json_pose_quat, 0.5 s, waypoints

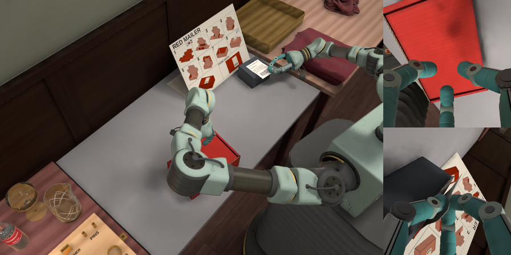R 621 -245 93, 31 90 -31, 10 30 95, 0, tips 0 -7 147, 6 4 146, -6 5 146. L 443 319 188, 0 0 -100, 97 25 0, 29, tips 0 23 146, 19 -11 146, -19 -11 146. Base. Camera -73 728 1185, 48 -35 -81, -59 -80 0
{"right": {"position": [0.621, -0.245, 0.093], "rotation": [0.098, 0.133, 0.800, 0.577], "gripper": 0.000, "thumb": [0.000, -0.007, 0.147], "index": [0.006, 0.004, 0.146], "middle": [-0.006, 0.005, 0.146]}, "left": {"position": [0.443, 0.319, 0.188], "rotation": [0.002, 0.612, 0.791, 0.002], "gripper": 0.029, "thumb": [0.000, 0.023, 0.146], "index": [0.019, -0.011, 0.146], "middle": [-0.019, -0.011, 0.146]}, "base": [0.000, 0.000, 0.000]}

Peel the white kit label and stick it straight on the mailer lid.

{"right": {"position": [0.619, -0.246, 0.155], "rotation": [0.110, 0.125, 0.744, 0.647], "thumb": [0.000, 0.001, 0.142], "index": [-0.002, -0.002, 0.140], "middle": [0.003, -0.002, 0.140]}, "left": {"position": [0.442, 0.318, 0.189], "rotation": [-0.001, 0.615, 0.788, -0.001], "index": [0.019, -0.012, 0.146], "middle": [-0.019, -0.012, 0.146]}}
